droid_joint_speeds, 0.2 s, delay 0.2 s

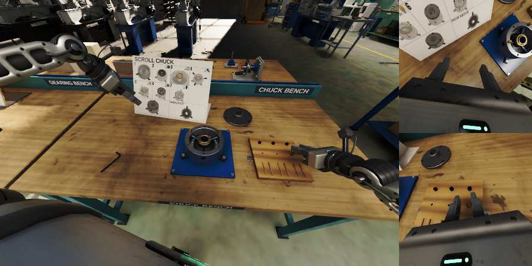R joints 27 58 -45 103 -129 31 11, 537 -243 71, 72 38 -58, 47 -88 0, 25. L joints 101 84 -99 96 -75 64 -29, 468 415 208, 40 -30 -86, -61 -80 0, 70. Torso joints 481. Base. Head 19 47. Camera 116 26 494, 65 22 -73, 32 -95 0

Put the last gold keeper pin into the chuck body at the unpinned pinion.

[-0.04, -0.04, -0.02, -0.07, -0.02, -0.07, -0.04, 0.78, 0.00, 0.00, 0.00, 0.00, 0.00, 0.00, 0.00, 0.36, 0.000, 0.000, 0.000, 0.00, 0.00, 0.00]
